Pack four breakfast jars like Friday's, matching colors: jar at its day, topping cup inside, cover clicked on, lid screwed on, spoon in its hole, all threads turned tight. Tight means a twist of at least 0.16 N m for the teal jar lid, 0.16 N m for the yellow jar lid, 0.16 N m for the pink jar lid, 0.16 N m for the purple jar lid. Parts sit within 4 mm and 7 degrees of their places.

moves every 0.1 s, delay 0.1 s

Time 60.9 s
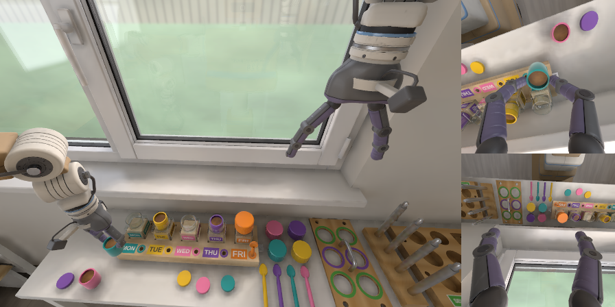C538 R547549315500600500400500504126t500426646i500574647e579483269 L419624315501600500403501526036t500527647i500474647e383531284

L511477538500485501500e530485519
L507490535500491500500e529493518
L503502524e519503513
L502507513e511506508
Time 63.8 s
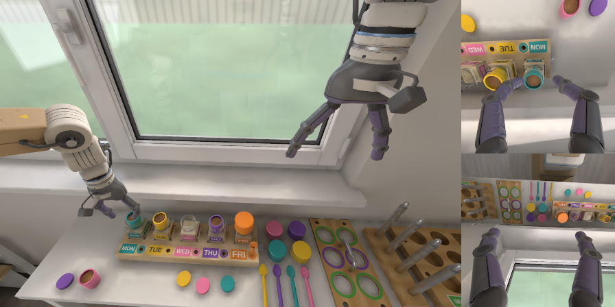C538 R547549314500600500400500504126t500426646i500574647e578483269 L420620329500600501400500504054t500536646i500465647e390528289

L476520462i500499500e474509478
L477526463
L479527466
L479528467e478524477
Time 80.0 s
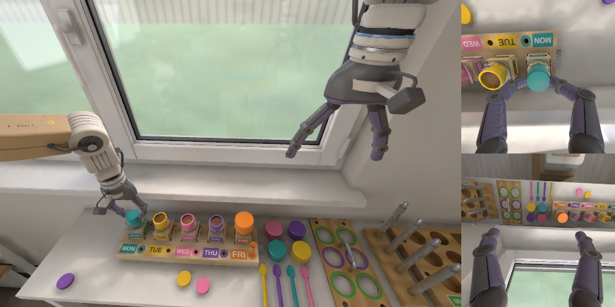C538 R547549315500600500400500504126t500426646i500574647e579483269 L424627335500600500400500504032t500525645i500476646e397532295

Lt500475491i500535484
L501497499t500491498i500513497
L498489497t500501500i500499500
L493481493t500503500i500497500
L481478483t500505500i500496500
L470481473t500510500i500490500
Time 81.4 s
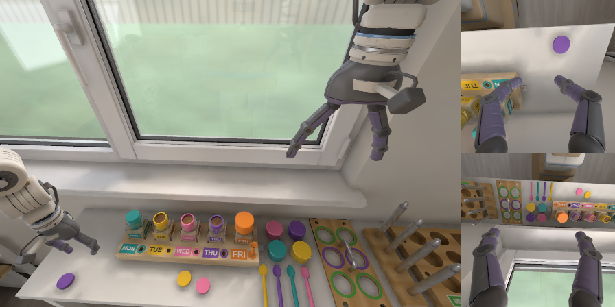C538 R547549315500600500400500504126t500426646i500574647e579483269 L394636309501600500400501505055t500536646i500465646e372537271

L471528475
L474526477
L483521483
L491515491
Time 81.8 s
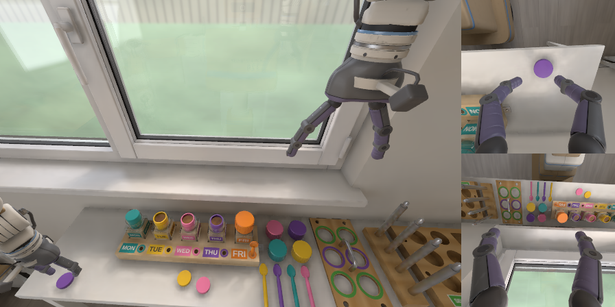C538 R547548315500600500400500504126t500426646i500574647e579483269 L382648300501600500400501504055t500536646i500465646e366544261

L497507497
hold
hold
hold
hold
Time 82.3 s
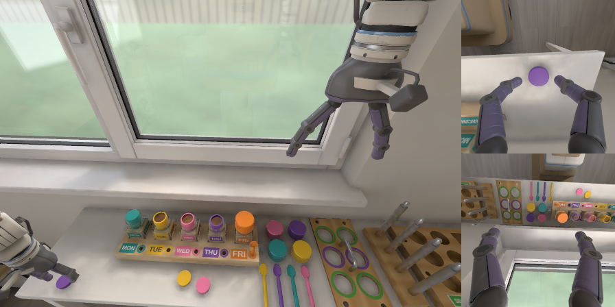C538 R547548315500600500400500504126t500426646i500574647e579483269 L381651299500600500400500504055t500536646i500465646e366545260

L501503499t500496500i500505500
L500509500
L500511500t500496500i500505500
L500509500t500496500i500505500
Lt500496500i500505500
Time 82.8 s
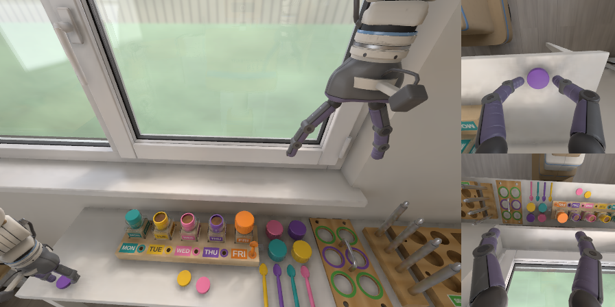C538 R547548315500600500400500504126t500426646i500574647e579483269 L380654299500600500400500504047t500532646i500469647e366547262

L501500499t500496500i500505500
Lt500496500i500505500
Lt500496500i500505500
Lt500499500i500503499
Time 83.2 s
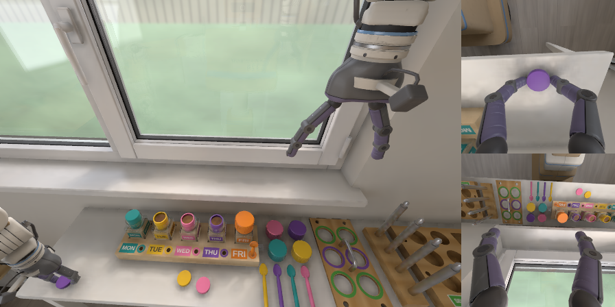C538 R547548315500600500400500504126t500426646i500574647e579483269 L380656299500600500400500504037t500528646i500474647e367547262

L501497499t500498499i500505498
L506489501t500496499i500506498
L514479503i500505499
L528470507
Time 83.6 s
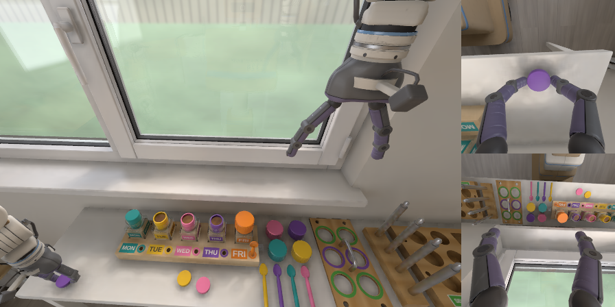C538 R547548315500600500400500504126t500426646i500574647e579483269 L382653300500600500400500504036t500528646i500475646e367547262

L540465510
L547465512
L549467513
L551471514
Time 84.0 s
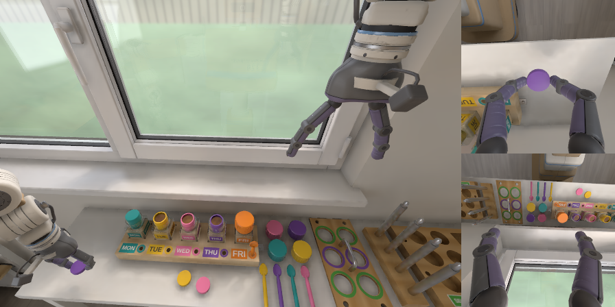C538 R547548315500600500400500504126t500426646i500574647e578483269 L397640304500600501400500504036t500527646i500474646e369543266

L553475514
L556478515
L556480515e538488538
L556481515e542484536
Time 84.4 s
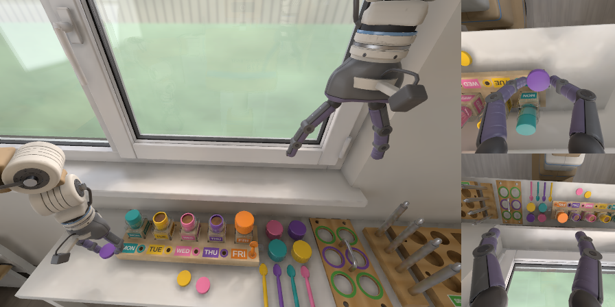C538 R547548315500600500400500504126t500426646i500574647e578483269 L419631311500600500400500505036t500527646i500474646e379539280

L555481515e544480532
L556481514e550480529
L556480515
L556480515
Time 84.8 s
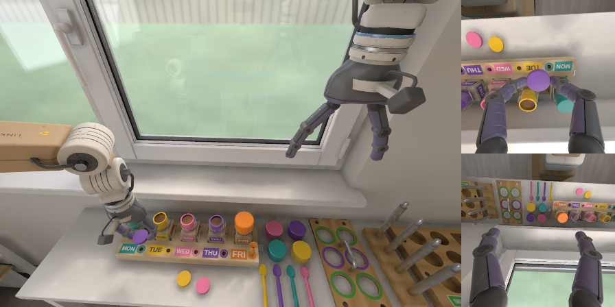C538 R547549314500600500400500504126t500426646i500574647e578483269 L441624317500600500400500504036t500527646i500474646e396532294

L556480515e554485516
L554481514e555482511
L555481515
L555485515
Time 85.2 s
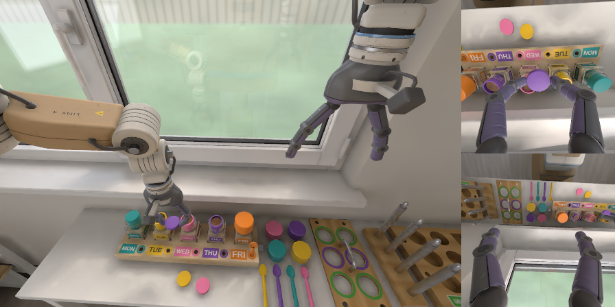C538 R547549314500600500400500504126t500426646i500574647e578483269 L463617324500600500400500504036t500527646i500474646e417525301

L553491514
L549504513
L542515511
L526519507
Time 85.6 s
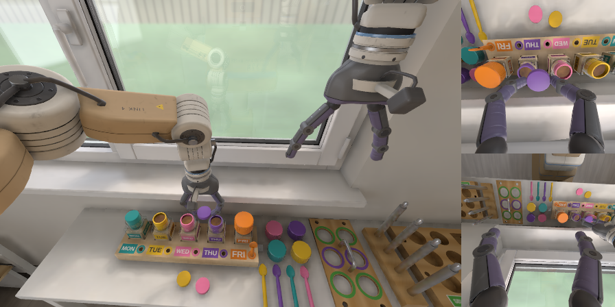C538 R546549314500600500400500504126t500426646i500574647e578483269 L484616330500600499400500504036t500527646i500474646e440526302

L514516503
L503509501
hold
hold
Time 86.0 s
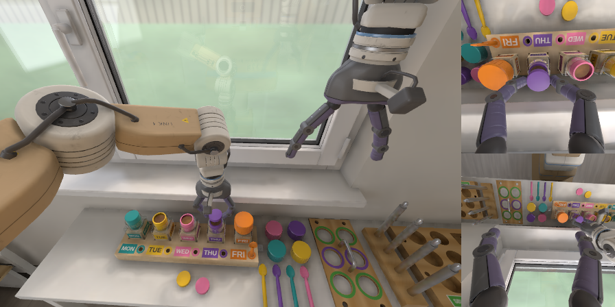C538 R546549314500600500400500504126t500426646i500574647e578483269 L490622332500600500400500504036t500527646i500474646e450531301

L499499498
hold
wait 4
L498499499
L497499499
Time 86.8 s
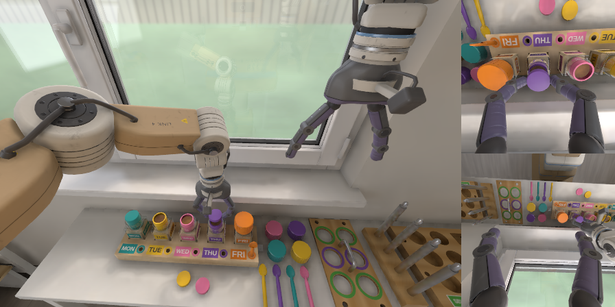C538 R546549314500600500400500504126t500426646i500574647e578483269 L490622332500600500400500504036t500527646i500474646e449531301

hold
hold
hold
L500504498t500494499i500509498
L500508497t500484495i500524492
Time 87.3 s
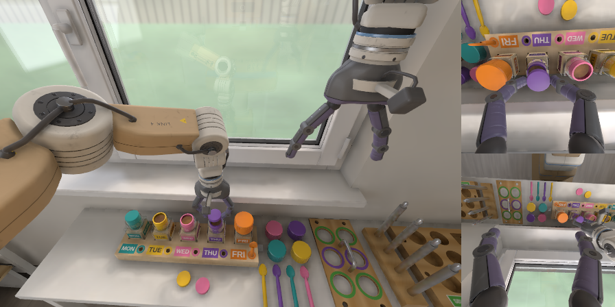C538 R546549314500600500400500504126t500426646i500574647e578483269 L489622332500600500400500504036t500527646i500474646e449531301

L500511497t500473489i500538482
L500510498t500468486i500544476
L500510499t500469486
L499510499t500469486i500544476
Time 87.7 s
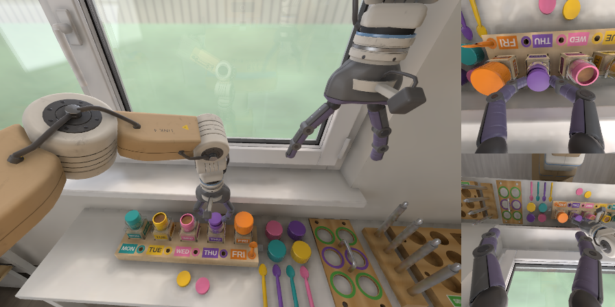C538 R546549314500600500400500504126t500426646i500574647e578483269 L489626332500600500400500504033t500525645i500476646e449534302

L499510498
L499512498
L499512498499500501500
L499509498
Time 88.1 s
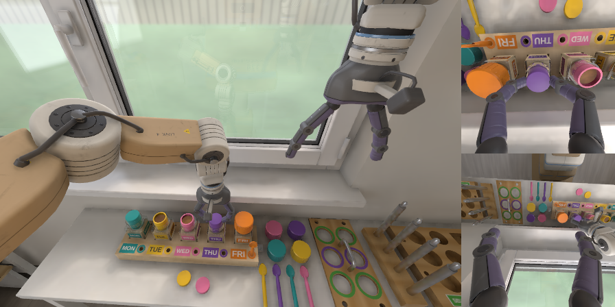C538 R547549315500600500400500504126t500426646i500574647e578483270 L489628333500600501400500504032t500525645i500476646e450536302

L499500498
L499491498
L499489498
L499490498
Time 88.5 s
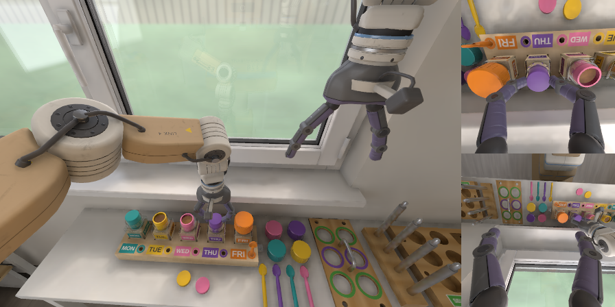C538 R546549315500600500400500504126t500426646i500574647e578483269 L489627332499600499400499504032t500525645i500476646e450535301

hold
hold
hold
hold
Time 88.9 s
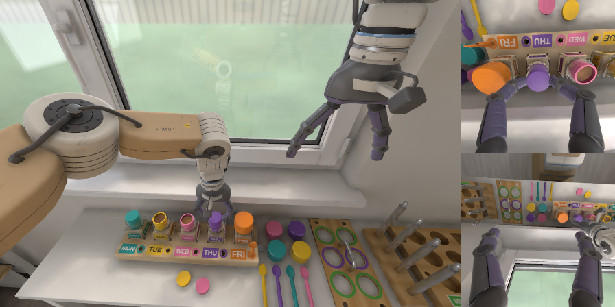C538 R547549314500600500400500504126t500426646i500574647e578483269 L489624332499600500400499504032t500525645i500476646e450534301

L499504498
L499509498
L499507498
L499502499
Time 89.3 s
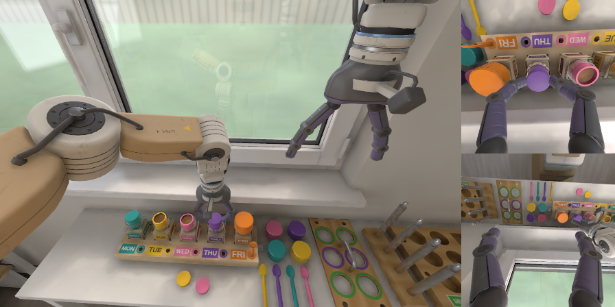C538 R546549314500600500400500504126t500426646i500574647e578483269 L489627332499600499400499504032t500525645i500476646e450535301

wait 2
Lt500484495i500525491
L499498498t500500501i500501500
L499492497500499500500t500502500i500498500e500493500
L498489494500497500500t500503499i500496500
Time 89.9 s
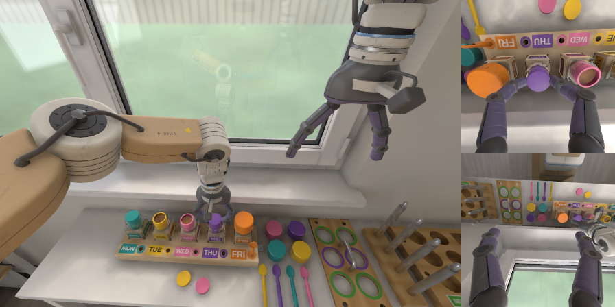C538 R547549314500600500400500504126t500426646i500574647e578483269 L489627332499600499400499504034t500526645i500476646e450535302

L495498481500491500500t500508500i500490500
L491511467500485500500t500510500i500490500
L489521456500480500500t500506501i500493500
L488525452501478500500
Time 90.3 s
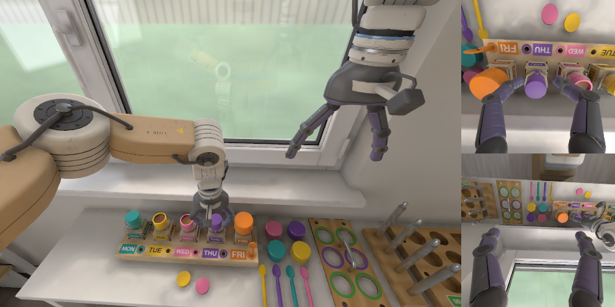C538 R546550314500600500400500504126t500426646i500574647e578483269 L488628325499600499400499493051t500534645i500467646e444535303

L488529451500480500500e482523502
L489530455500483500500
L490533461500489500500
L492533469500495500500
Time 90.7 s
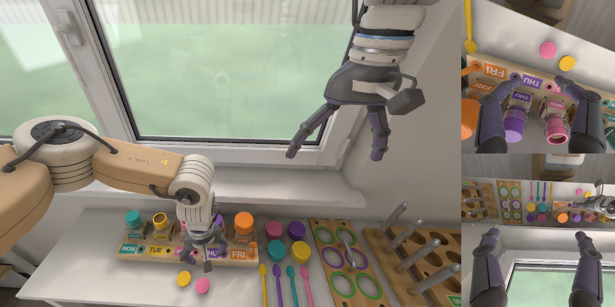C538 R547549314500600500400500504126t500426646i500574647e579483269 L483639306499600500406500466055t500536646i500464646e437544304

L494528480
L497519489
L499509495
hold
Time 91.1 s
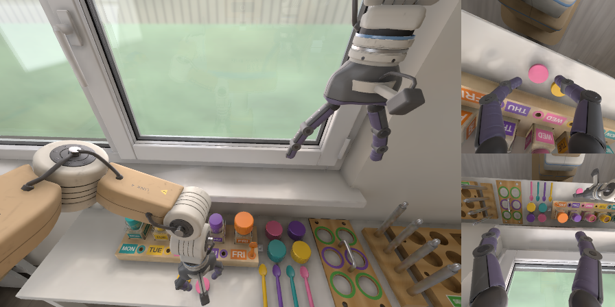C538 R547549315500600500400500504126t500426646i500574647e578483269 L481651297499600500408500462055t500536646i500464646e437554303

hold
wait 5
L501499500
hold
L500499499
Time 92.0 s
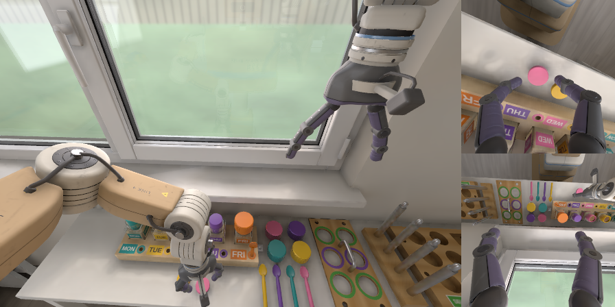C538 R547549315500600500400500504126t500426646i500574647e578483269 L481652297499600500408500462055t500536646i500464646e437555303

hold
Lt500495500i500505500
L500504499500502500500
L499509499500505499500t500495500
L499511500500506499500t500495500i500505500
